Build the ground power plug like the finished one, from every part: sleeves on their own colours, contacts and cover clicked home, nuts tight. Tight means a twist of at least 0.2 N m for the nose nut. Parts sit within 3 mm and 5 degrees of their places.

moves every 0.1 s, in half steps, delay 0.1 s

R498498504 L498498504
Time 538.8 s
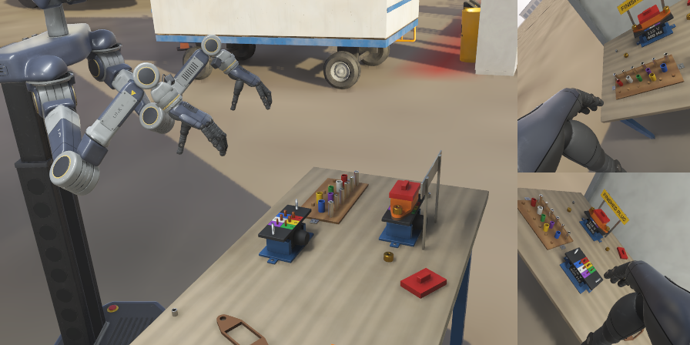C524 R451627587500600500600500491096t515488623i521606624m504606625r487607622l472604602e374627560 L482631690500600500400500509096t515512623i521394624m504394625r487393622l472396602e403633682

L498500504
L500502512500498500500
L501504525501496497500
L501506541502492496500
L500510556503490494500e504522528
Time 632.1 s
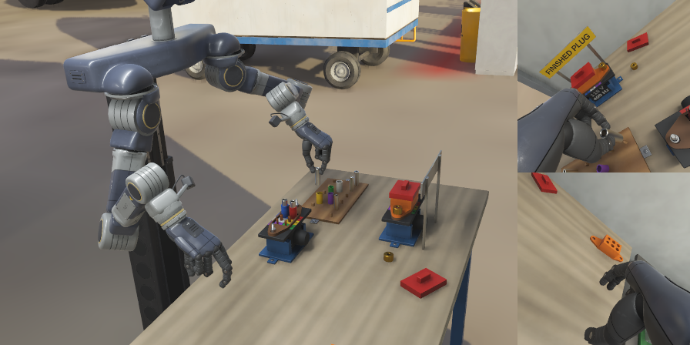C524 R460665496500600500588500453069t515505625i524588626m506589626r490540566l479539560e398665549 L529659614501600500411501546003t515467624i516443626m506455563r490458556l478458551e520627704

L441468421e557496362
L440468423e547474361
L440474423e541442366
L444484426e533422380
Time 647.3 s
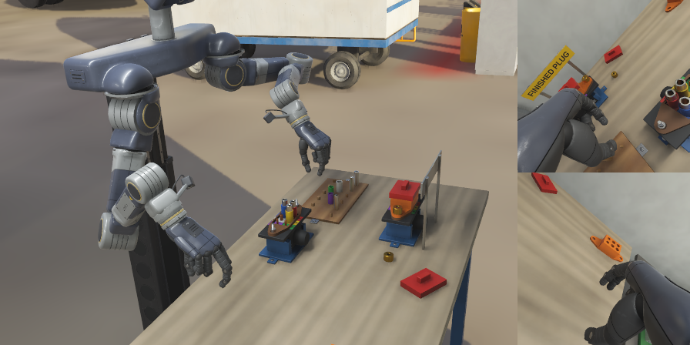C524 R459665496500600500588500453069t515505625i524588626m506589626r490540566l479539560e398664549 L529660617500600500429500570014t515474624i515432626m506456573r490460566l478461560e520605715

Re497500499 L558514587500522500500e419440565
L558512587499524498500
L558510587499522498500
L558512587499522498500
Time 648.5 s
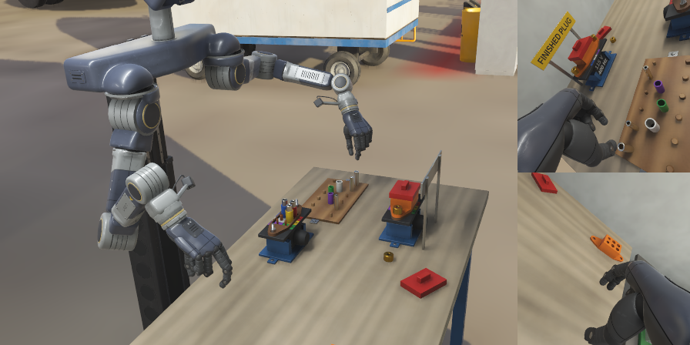C524 R460665496500600500588500453069t515505625i524588626m506589626r490540566l479539560e398665549 L566674672500600499467500595014t515474624i515432626m506456574r490460566l478461560e494608733

L503542505502502499500e507522492
L498522501
hold
L497498499500500500500
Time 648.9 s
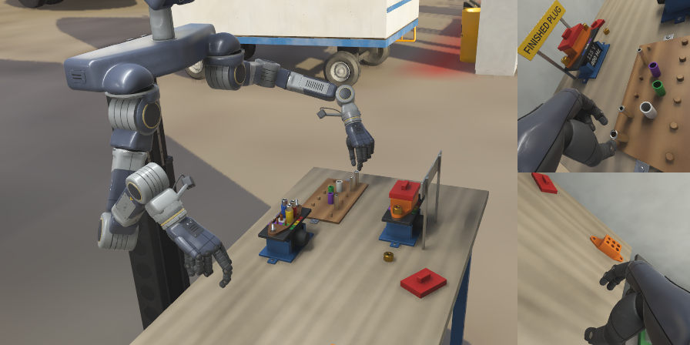C524 R460665496500600500588500453069t515505625i524588626m506589626r490540566l479539560e398664549 L568683674500600500470500595014t515474624i515432626m506456574r490460566l478461560e495614731

hold
L498500501
L498512501
L497522499
L496526497
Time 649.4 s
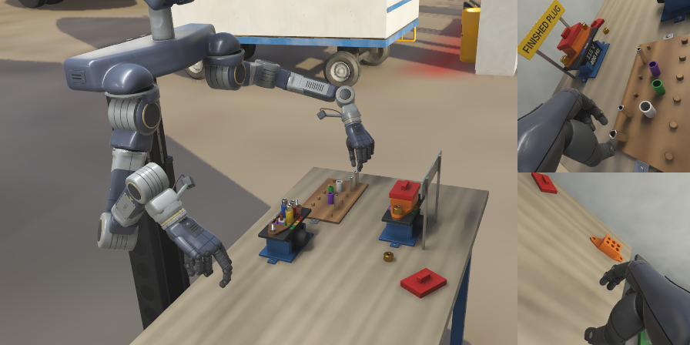C524 R459665496500600500588500453069t515505625i524588626m506589626r490540566l479539560e398664549 L568685674500600500470500595014t515474624i515432626m506456574r490460566l478461560e495615731

L497526499
L497516499
hold
hold
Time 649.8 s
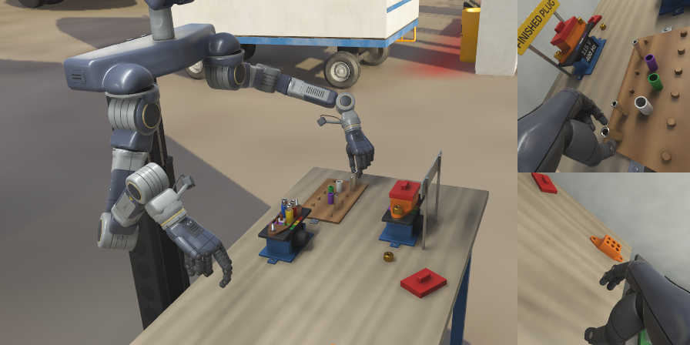C524 R460665496500600500588500453069t515505625i524588626m506589626r490540566l479539560e398664549 L567690674500600500470500595014t515474624i515432626m506456574r490460566l478461560e495618729

hold
L498498501t500495500i500506500
hold
Li500506500
Lt500496500i500506500
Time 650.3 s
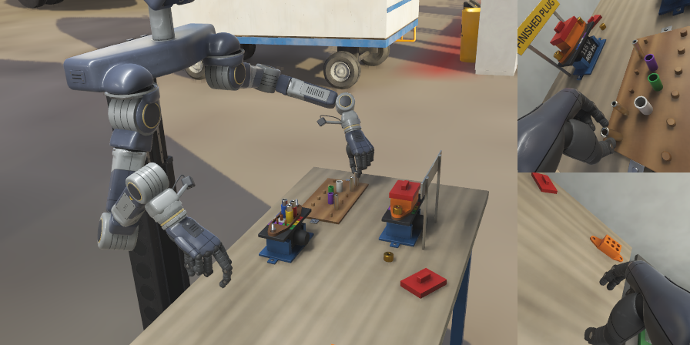C524 R460665496500600500588500453069t515505625i524588626m506589626r490540566l479539560e398664549 L567690674500600500470500595008t515470624i515437626m506456574r490460566l478461560e495618729

Lt500496500i501506500
Lt500498500i500502499
Lt500497499i501506498
Lt501492497i502509496m500500498r500500498l501499498
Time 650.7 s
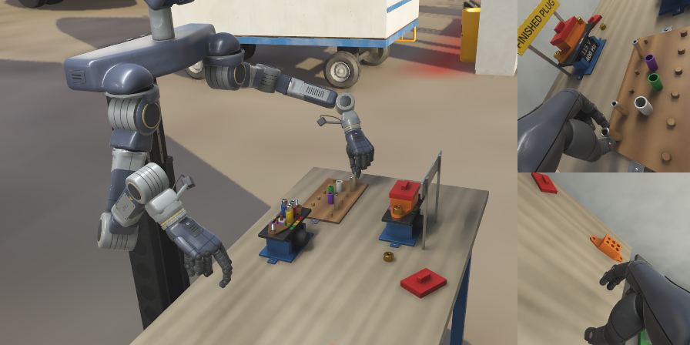C524 R459665496500600500588500453069t515505625i524588626m506589626r490540566l479539560e398664549 L567690674500600500470500595005t515468625i516440626m506456574r490460566l478461560e495618729

Lt501488496i502512496m500500497r500500497
Lm500500497r500500497l501499497
L497484499t501493498i501506498m500500497r500500497
L497458499t501496499i500504499m500500497r500500497l500500498e500472509
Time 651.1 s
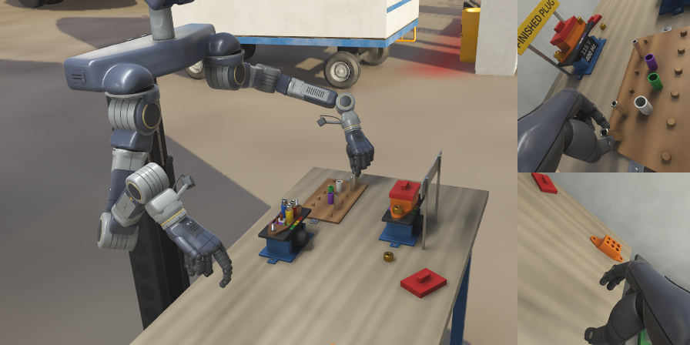C524 R460665496500600500588500453069t515505625i524588626m506589626r490540566l479539560e398664549 L567690674500600500470500595003t515467624i516442625m507456571r490460563l479460557e495618729

L493434495m500500497r500500497l500500498e496460514
L484420484m500500497r500499498l500500498e494454515
L472424465t501495498i501506498l500499498e493454513
L454438445t500493498i501507498m500500498r500499498e491456512
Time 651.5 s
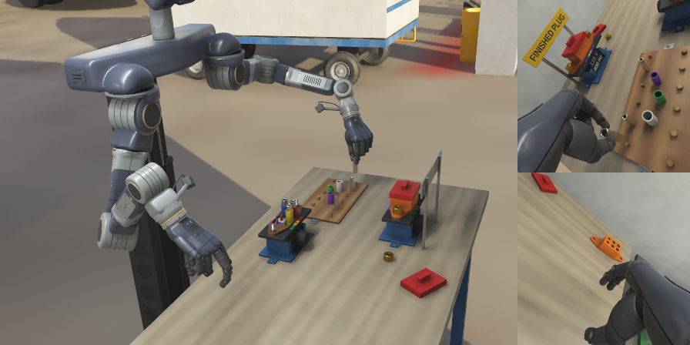C524 R460665496500600500588500453069t515505625i524588626m506589626r490540566l479539560e398664549 L565675671501600500470500595004t515468624i516442625m507456567r490459560l479460554e494610732

L443454429t500492498i501508498m500500498l500499498e497464506
L438466420t501491498i502509497m500500497r500499498e504468503
L437472418t502490497i502510496r500499498e512466498
L435474419t502489497m500499498l500500499e519462494
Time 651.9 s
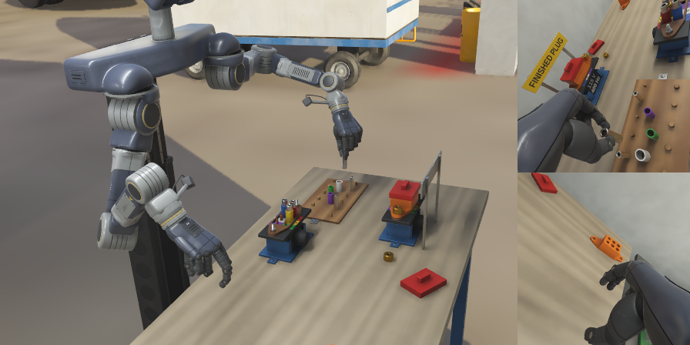C524 R459665496500600500588500453069t515505625i524588626m506589626r490540566l479539560e398664549 L555667657500600500470500595003t515467624i516442626m507456565r490458558l478459552e493601734

L435474419i501510497r500499499e527462490
L435472419t501489497e536460483
L435472417e548456472
L436474416e556458465
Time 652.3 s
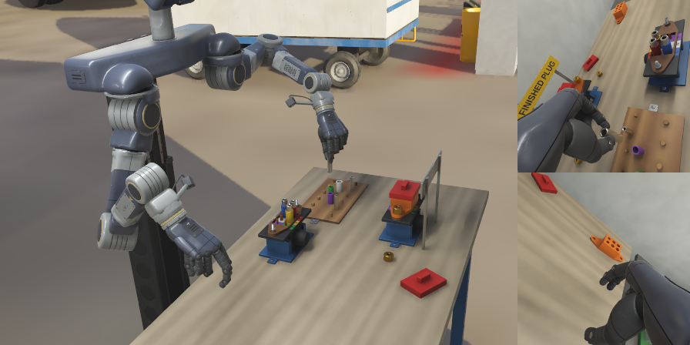C524 R459665496500600500588500453069t515505625i524588626m506589626r490540566l479539560e398665549 L539660637501600500470500595003t516467624i516442626m507455563r490457556l478459551e499592731

L437474418e562462455
L435472419e565472449
L435472419e570484437
L435474419e574496426
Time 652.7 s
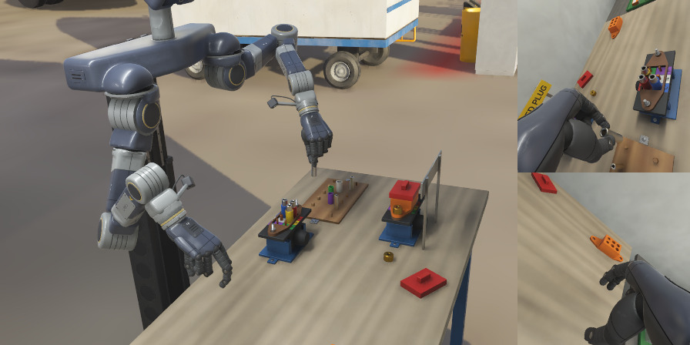C524 R459665496500600500588500453069t515505625i524588626m506589626r490540566l479539560e398664549 L526654619501600500471500596003t516467624i516442626m507455563r490457556l478459551e513584721

L435472419e574498414
L435472419e572500397
L438480420e565504385
L437494422e556510376
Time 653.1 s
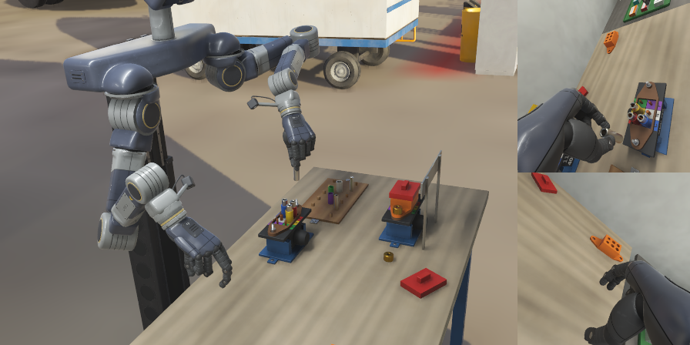C524 R459665496500600500588500453069t515505625i524588626m506589626r490540566l479539560e398664549 L512649600501600500470500596003t516467624i516442626m507455563r490457556l478459551e529583702

L447516436e541520391
L462546455t501492498i502509497
L478562476t501495499i501506498
L491562491t500496499i500505498m500501502r500500501l501500501
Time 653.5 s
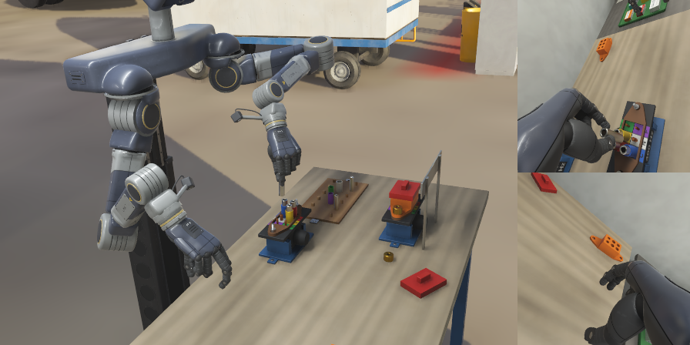C524 R459665496500600500588500453069t515505625i524588626m506589626r490540566l479539560e397665549 L502655587500600500470500595003t516467624i516442626m507455563r490457556l478459551e539588678

L496552502t500494498i500506498
L497536504t501492498i501507498e500528500
L499520503t501493498i501506498e501510502
L498508501t501496499i501505499
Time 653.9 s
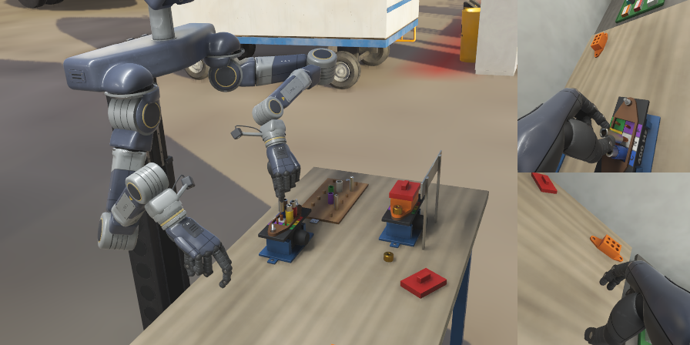C524 R459665496500600500588500453069t515505625i524588626m506589626r490540566l479539560e398664549 L502665587500600500470500595003t515467624i516442626m507456565r490457557l479459552e539598675

Lm500500501r500501501l500500501
Lm500500502
Lt500496499r500501501l500501501
L499500503
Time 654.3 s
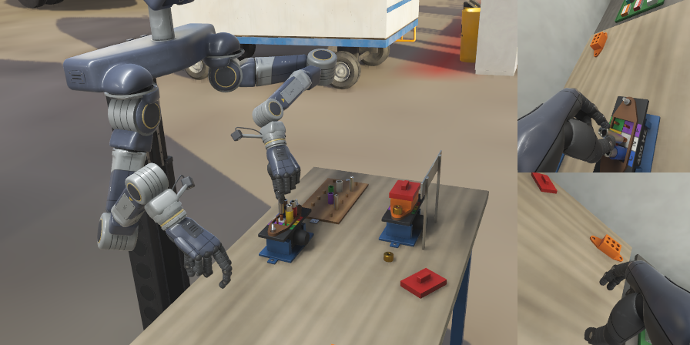C524 R459665496500600500588500453069t515505625i524588626m506589626r490540566l479539560e398664549 L502666587500600500470500595003t516467624i516442626m507456566r490458558l478459553e539598674

L498502501
L497504499
L498504501
L499506503
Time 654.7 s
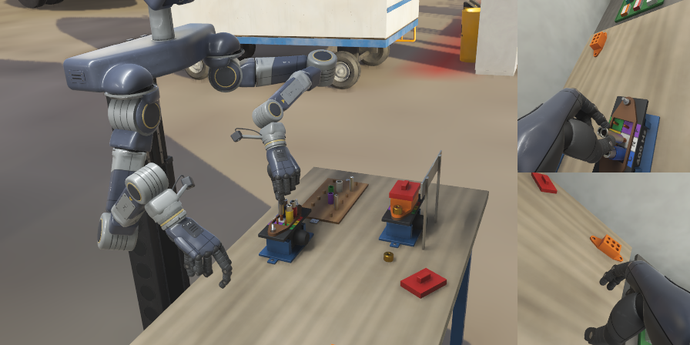C524 R459665496500600500588500453069t515505625i524588626m506589626r490540566l479539560e398664549 L501667586500600500470500595004t516467624i516442626m507456566r490458559l478460553e539599674

L499510503
L498510501
hold
hold
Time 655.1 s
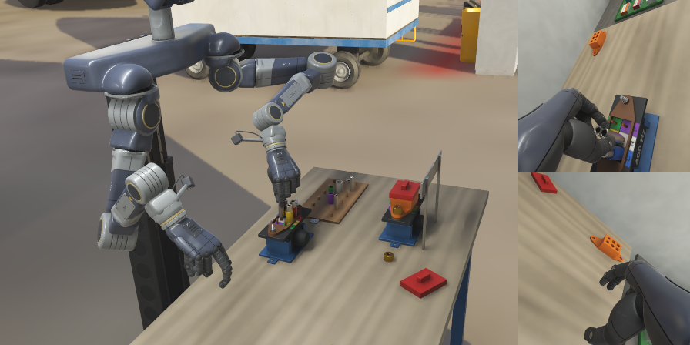C524 R459665496500600500588500453069t515505625i524588626m506589626r490540566l479539560e398664549 L501669586500600500470500595004t516467624i516442626m507456566r490458559l478460553e539601674

L499498503
hold
L499504503t500498499i500503499
L498514501t499500500i500501500
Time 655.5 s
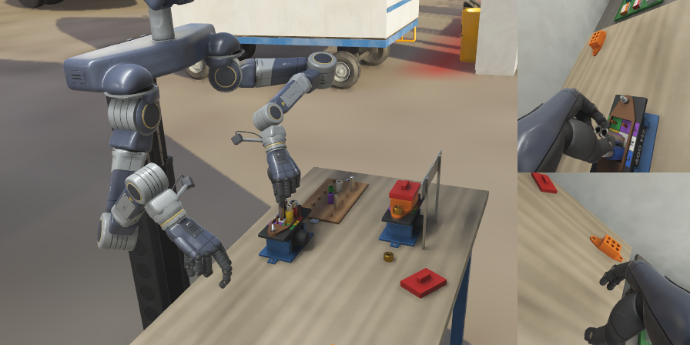C524 R459665496500600500588500453069t515505625i524588626m506589626r490540566l479539560e398664549 L501669587500600500470500595004t516467624i516442626m507456566r490458559l478460553e539601674

L498516501t500501500i500498500
Lt500502500i500497500
L499502503t501504500i500496500
L499498503t500508500i499490500m500500502r500500502l500500502
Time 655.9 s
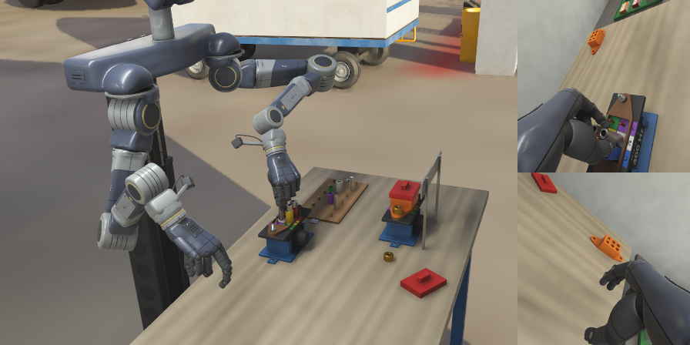C524 R459665496500600500588500453069t515505625i524588626m506589626r490540566l479539560e398664549 L501671586500600500470500595006t515469624i516440626m507456567r490458559l478460553e539603674

L499488503t500508500r500500503l500500503
L499474503t499504500m499499503r500500504l500500503
L500470496m500500502e503472494
L505478484t500499500m500500502r500500502l500500502e503474480
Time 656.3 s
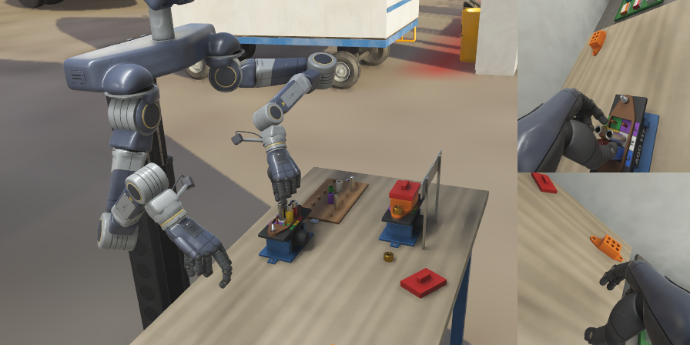C524 R459665496500600500588500453069t515505625i524588626m506589626r490540566l479539560e398664549 L502668586500600500470500595019t515477624i515431626m506455569r490459562l478460556e539601675

L506490478m500500502r500500502e502488478
L506502481m500500502
L503512489m500500502l501500501
L499518498m500500502r500501502l501501502
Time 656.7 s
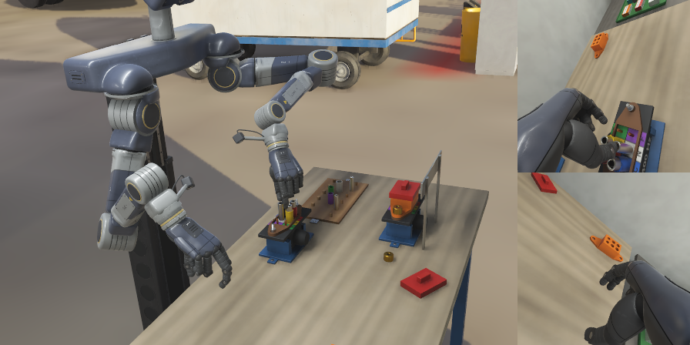C524 R459665496500600500588500453069t515505625i524588626m506589626r490540566l479539560e397664549 L503667582500600500470500595018t515476624i515430626m507456572r490459565l478460558e540598671

L499522503r500501501l501501501
L500532504r500501501
L500534504m500501501
Lt505502502
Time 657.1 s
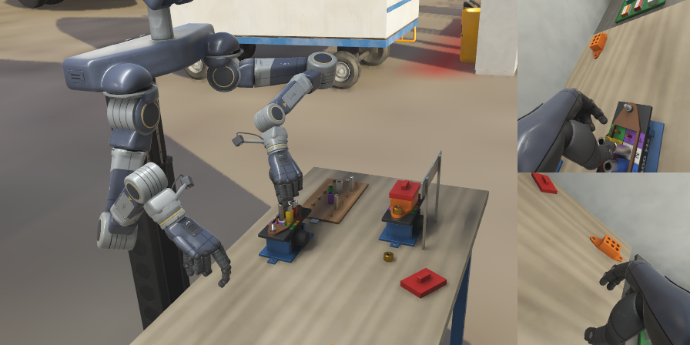C524 R459665496500600500588500453069t515505625i524588626m506589626r490540566l479539560e398664549 L502668582501600500470500596016t511474623i515430626m507456573r490460566l479461559e540600670

Lt506503503
L506532503t507504503
Lt508504503
L505520504t509504503
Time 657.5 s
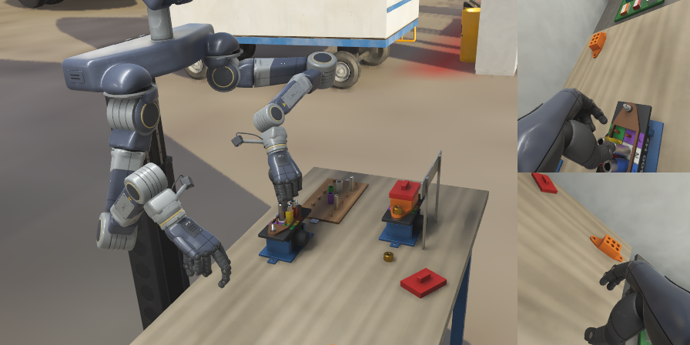C524 R459665496500600500588500453069t515505625i524588626m506589626r490540566l479539560e398664549 L502668582501600501471499596016t511475623i515430626m507457574r490460566l479461559e540600669

L505496504t510504503
Re499498498 L507466510t510505502e499474523
Re498498501 L510436522e497448540
L518438545t498499499e490448569
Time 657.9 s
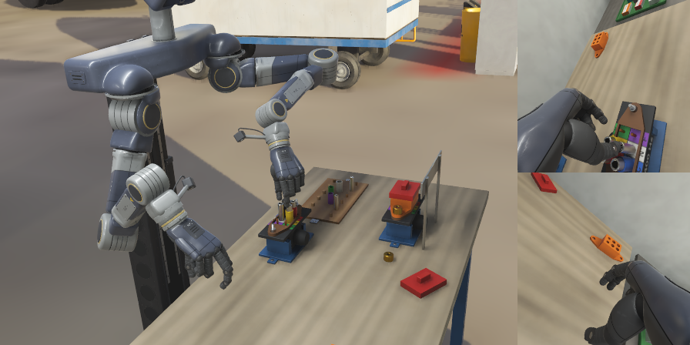C524 R460665495500600500589500453069t515505625i524588626m506589626r490540566l479539560e397665548 L504663582500600501470499595020t521478626i515430626m507457574r490460566l479461559e540597670

L531470570t494498499e478462598
L545498583e466472618
L552514588t497499499e453480619
L552520588e444474610
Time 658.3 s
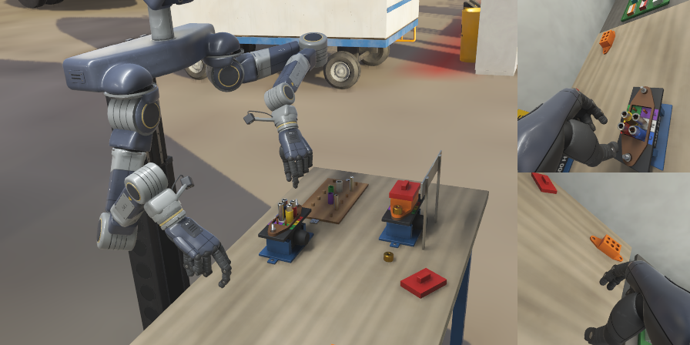C524 R459665496500600500588500453069t515505625i524588626m506589626r490540566l479539560e397664549 L512658598500600500470500595018t516477625i515430626m507457574r490460566l479461559e535588690

L550522587e438464595
L549522587
L550520587e434464568
L550520587e437476559
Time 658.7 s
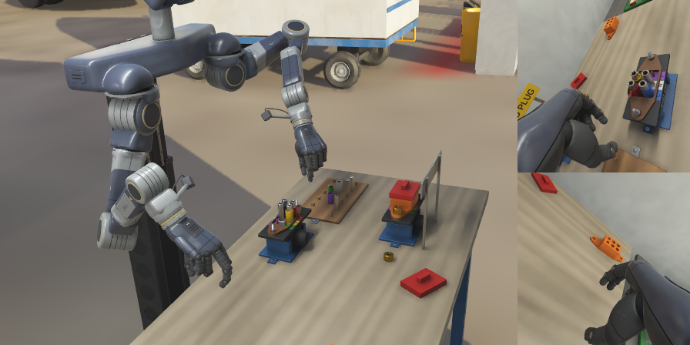C524 R459665496500600500588500453069t515505625i524588626m506589626r490540566l479539560e397664549 L524663617500600500470500595018t515476624i515430626m507457574r490460566l479461559e522580712

L550520587e438494554
L551522586e438516554
L550522587e436544553
L547520586e433558552
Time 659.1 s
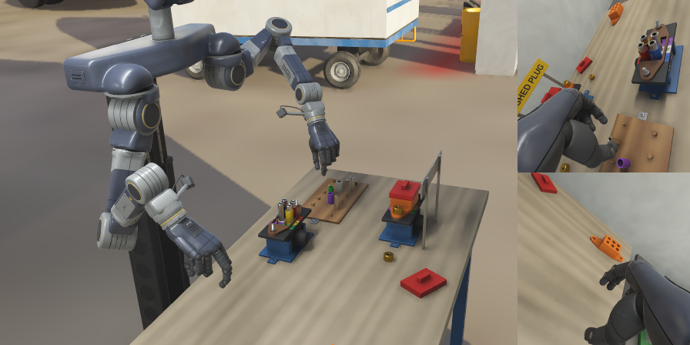C524 R459665496500600500588500453069t515505625i524588626m506589626r490540566l479539560e397664549 L535668636500600500469500595018t515476624i515430626m507457574r490460566l479461559e507579725

L547520586e441562539
L548524583e452556528
L546528580e467550515
L539540568e478546510
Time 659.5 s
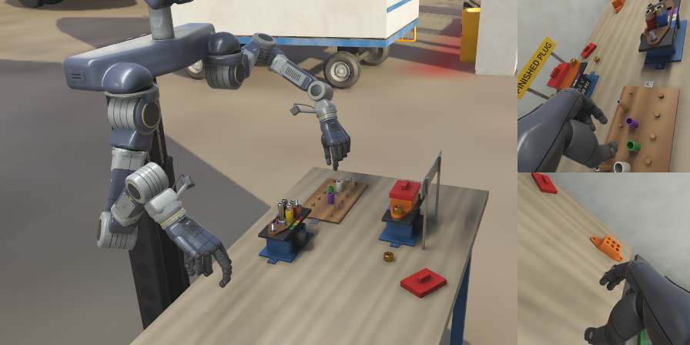C524 R459665496500600500588500453069t515505625i524588626m506589626r490540566l479539560e397664549 L546673655500600499470501595018t515476624i515430626m507457574r490460566l479461559e494592734

Re501502497 L528556548e491550500
L515558528e502546495
L504550511e504530495
L499534503
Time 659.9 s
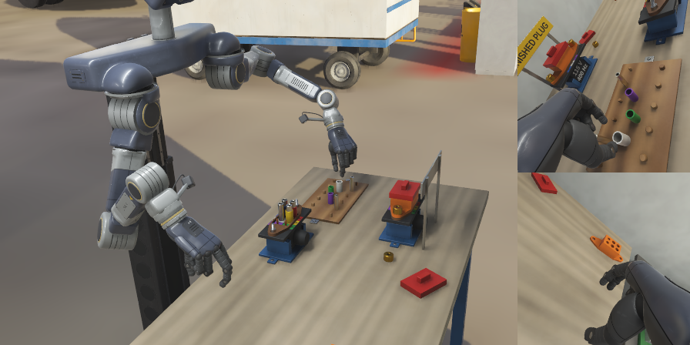C524 R460665496500600500588500453069t515505625i524588626m506589626r490540566l479539560e398664549 L552685664500600499470501595018t515476624i515430626m507457574r490460566l479461559e491603735

hold
L497500499
hold
hold
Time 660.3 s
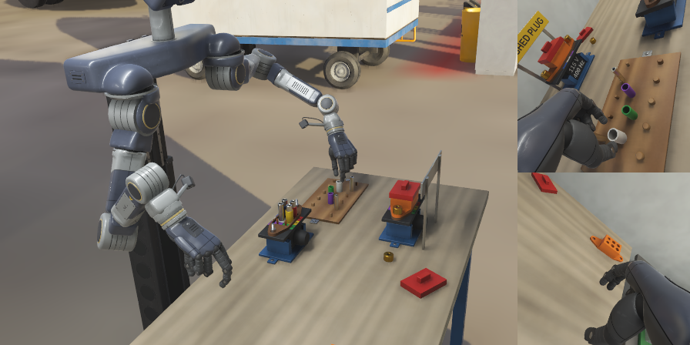C524 R459665496500600500589500453069t515505625i524588626m506589626r490540566l479539560e397665548 L552688664500600500470500595018t515476624i515430626m507457574r490460566l479461559e491606734

L497510499
L497520499
L497524499
L498522501
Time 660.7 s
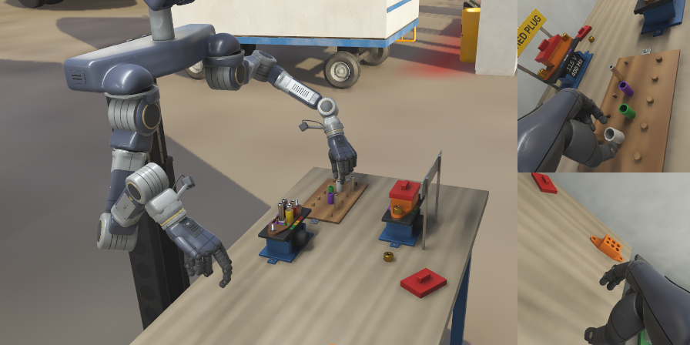C524 R459665496500600500588500453069t515505625i524588626m506589626r490540566l479539560e397665548 L552690664500600500470500595018t515476624i515430626m507457574r490460566l479461559e491607734

L498514501
hold
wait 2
Lt500495500i500507499
hold
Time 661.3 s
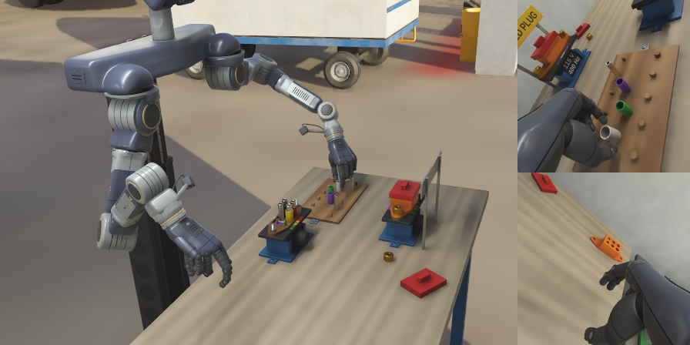C524 R459665496500600500588500453069t515505625i524588626m506589626r490540566l479539560e397665548 L552693664500600500470500595018t515476624i515430626m507457574r490460566l479461559e491610733

Li500506500
Lt500496500i500504500
Lt500496500i501505500
Lt500499500i500502500
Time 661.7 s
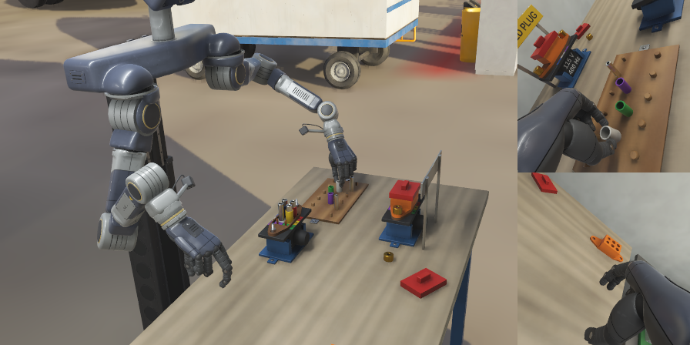C524 R460665496500600500588500453069t515505625i524588626m506589626r490540566l479539560e397665548 L552693664500600500470500595009t515471624i515437626m507457574r490460566l479461559e491610733

Lt500496498i501506498m500500499r500500499
Lt500491497i501510496m500500497r500500497l500500497
Lt501488496i502511496
Lt501488497m500500497r500500497l501500497
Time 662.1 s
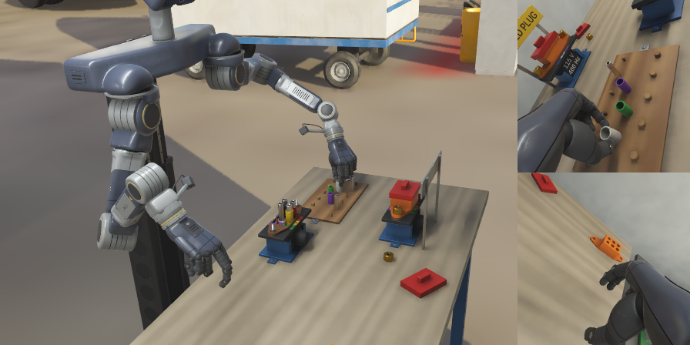C524 R459665496500600500588500453069t515505625i524588626m506589626r490540566l479539560e397665548 L552693664500600500470500595008t515471624i516439625m507457573r490460565l479461558e491610733

L497484499m500500497r500500497l501499498
L496460497m500500497l501499498e500472504
L489440488m500500497r500500497l500500498e501454506
L478430471e501446506
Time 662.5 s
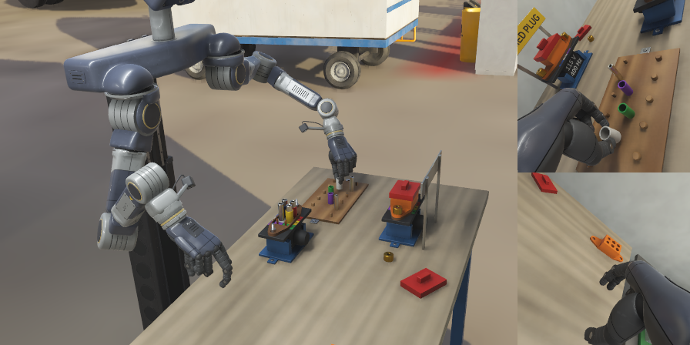C524 R460665496500600500588500453069t515505625i524588626m506589626r490540566l479539560e397664548 L551689664500600500470500595007t515470624i516440625m507456569r491460561l479460555e491607734

L466434450t502489497m500500497r499500497l500500498e510442501
L455448434e523444492
L449460423m500500497r500499498l500499498e534442486
L447464419e547434474
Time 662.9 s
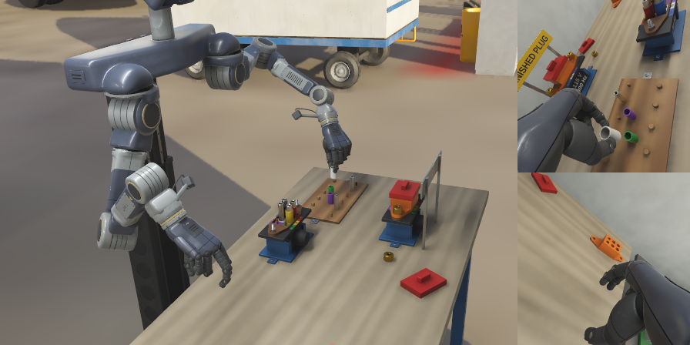C524 R459665496500600500588500453069t515505625i524588626m506589626r490540566l479539560e397664549 L545676654500600500470500595007t515470624i516440625m507456565r490460558l479460553e494594734

L444464419e555430463
L444464419m500499499r499499499l500499499e563424448
L444466419e557454451
L444466419e549504464
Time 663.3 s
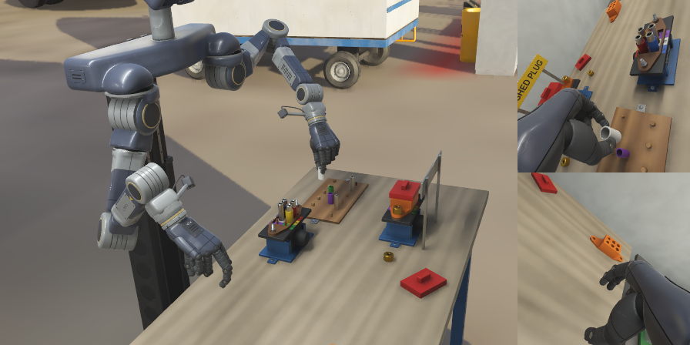C524 R460665496500600500588500453069t515505625i524588626m506589626r490540566l479539560e398664549 L533668636501600500471500596007t516470624i516440625m507456563r490459557l478459551e506578725

L445466420r500498499e551528468
L446464422e558530457
L448464421e565530440
L447466419e569524426
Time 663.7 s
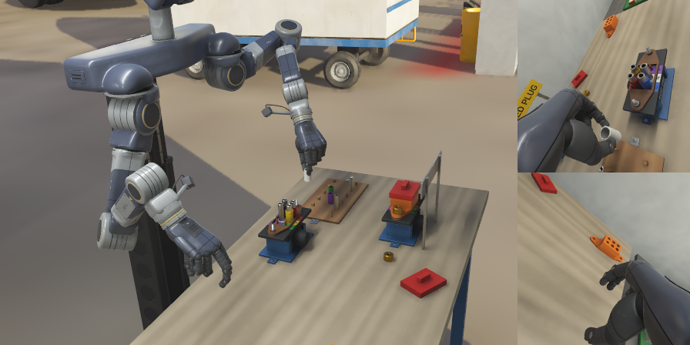C524 R459665496500600500588500453069t515505625i524588626m506589626r490540566l479539560e397664549 L521660618501600500471500596008t516470624i516440625m507455563r490457556l478458551e518581716

L447466419e568516406
L444466419e564508395
L446474422e552508383
L449490427e542512384
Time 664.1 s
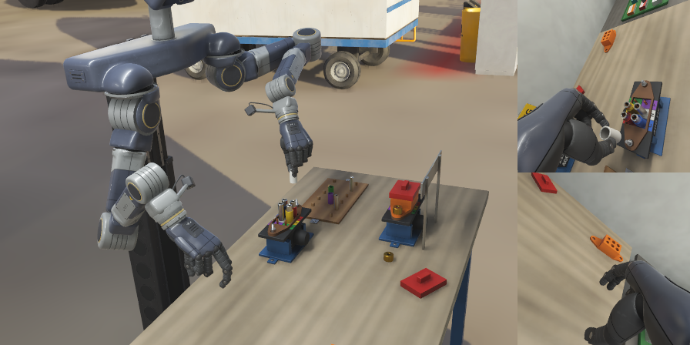C524 R460665496500600500588500453069t515505625i524588626m506589626r490540566l479539560e398664549 L510653600500600500470500595008t516470624i516440625m507455563r490457556l478458551e532585696

L460514442e529524407
L476538468e515536440
L490544490e508538477
L496534502e502526492
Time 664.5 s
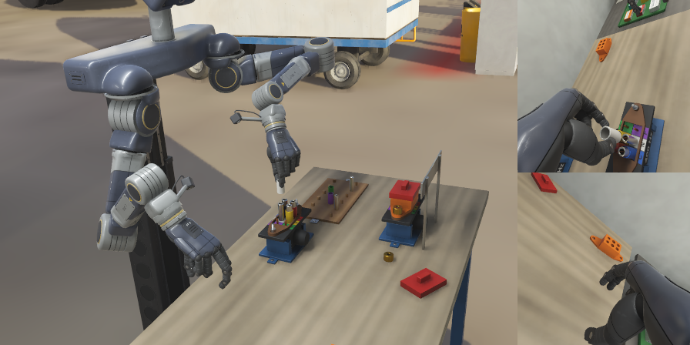C524 R459665496500600500589500453069t515505625i524588626m506589626r490540566l479539560e397665548 L502656587500600500470500595008t516470624i516440625m507455563r490457556l478458551e539590676

Re500498500 L497520504
L499508503
hold
hold
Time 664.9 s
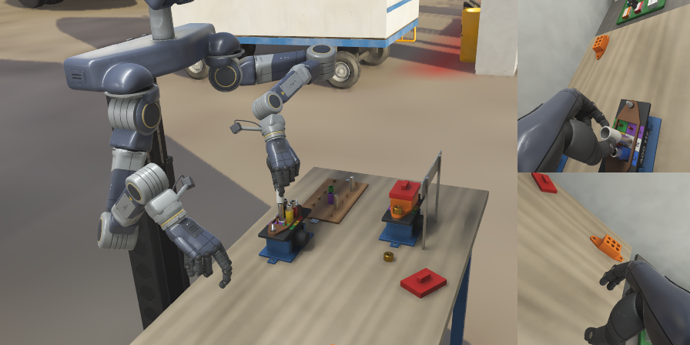C524 R459665496500600500588500453069t515505625i524588626m506589626r490540566l479539560e397664549 L501661587500600500470500595008t516470624i516440625m507455563r490457556l478458551e539594675

hold
L496502502t503489497i501509497
L496504502
L496506502
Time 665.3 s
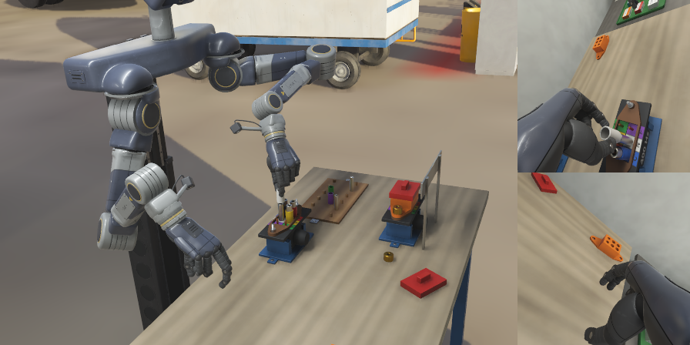C524 R459665496500600500588500453069t515505625i524588626m506589626r490540566l479539560e397664549 L501661587500600500470500595008t516470624i516440625m507455563r490457556l478458551e539594675

L498506501
L499506503
L499506503t500489497
L499506503
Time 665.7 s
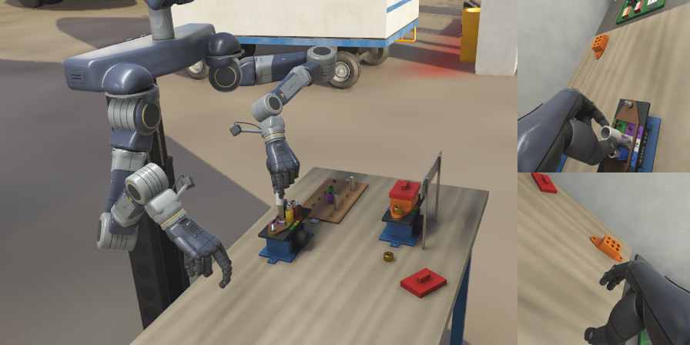C524 R459665496500600500588500453069t515505625i524588626m506589626r490540566l479539560e397664549 L501662587500600500470500595008t518470624i516439625m507455563r490457556l478458551e539596674

L499504503
hold
hold
L500498504
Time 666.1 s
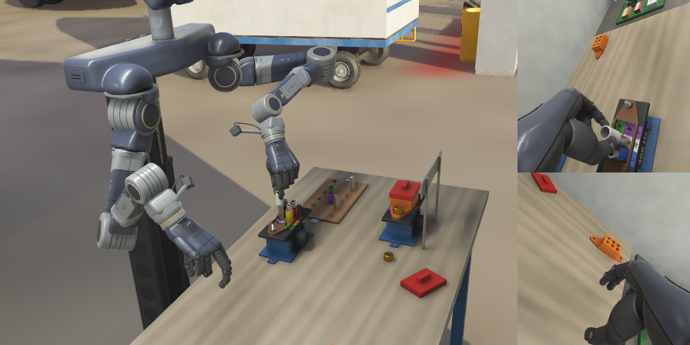C524 R459665496500600500588500453069t515505625i524588626m506589626r490540566l479539560e397664549 L501663587500600500470500595007t517470624i516439625m507455563r490457556l478458551e539596674

L500494504
L499494503
L499496503
L499500503
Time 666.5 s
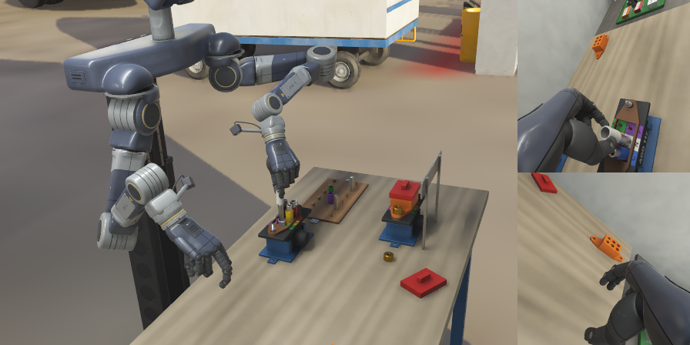C524 R459665496500600500588500453069t515505625i524588626m506589626r490540566l479539560e397664549 L501662587500600500470500595007t517470624i516439625m507455563r490457556l478458551e539595675

L499502503t499490497
L499506503
L498508501
hold
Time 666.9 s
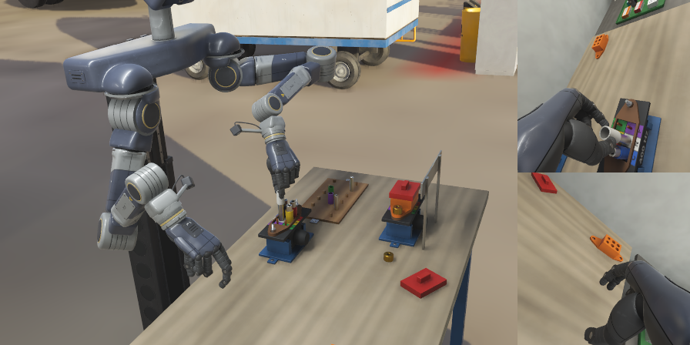C524 R459665496500600500588500453069t515505625i524588626m506589626r490540566l479539560e397664549 L501663587500600500470500595008t516470624i516439625m507455563r490457556l478458551e539596675

L499504503
hold
hold
L498498501
